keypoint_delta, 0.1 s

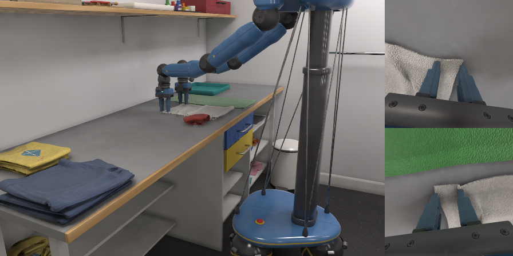R -64 451 2057, 0 100 0, 89 0 -46, 31. L -166 453 1879, 0 100 0, -89 -1 46, 32. Base. Camera 1273, -1 29 96, 100 2 0

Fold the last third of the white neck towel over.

R501508500 L500506500 B500500500
